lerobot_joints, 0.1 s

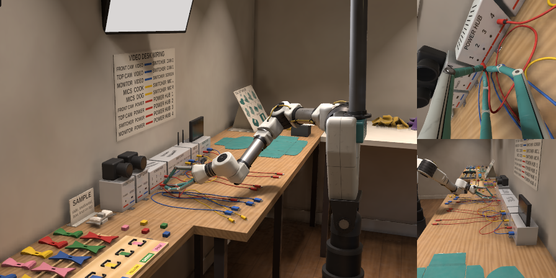R joints 88 45 -125 105 -7 -57 -62, 757 -181 39, 91 0 -42, -42 0 -91, 6, tips 0 -15 200, 6 2 199, -7 1 199. Torso joints 341. Base. Camera -146 1704 717, 35 -91 -22, -93 -36 0
{"j1.pos": 88.0, "j2.pos": 44.7, "j3.pos": -125.4, "j4.pos": 104.6, "j5.pos": -6.7, "j6.pos": -57.0, "j7.pos": -62.3, "grip.pos": 3, "thumb_x.pos": 0.0, "thumb_y.pos": -14.7, "thumb_z.pos": 200.2, "index_x.pos": 6.1, "index_y.pos": 2.4, "index_z.pos": 198.7, "middle_x.pos": -6.6, "middle_y.pos": 1.5, "middle_z.pos": 199.1, "t1.pos": 341.0, "forward.pos": 0.0, "left.pos": 0.0, "turn_left.pos": 0.0}

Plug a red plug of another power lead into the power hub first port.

{"j1.pos": 87.7, "j2.pos": 44.8, "j3.pos": -125.2, "j4.pos": 104.3, "j5.pos": -7.5, "j6.pos": -56.7, "j7.pos": -61.8, "grip.pos": 0, "thumb_x.pos": 0.0, "thumb_y.pos": -6.0, "thumb_z.pos": 197.5, "index_x.pos": 1.7, "index_y.pos": -4.9, "index_z.pos": 195.8, "middle_x.pos": -2.6, "middle_y.pos": -3.8, "middle_z.pos": 196.9, "t1.pos": 341.0, "forward.pos": 0.0, "left.pos": -0.1, "turn_left.pos": 0.0}
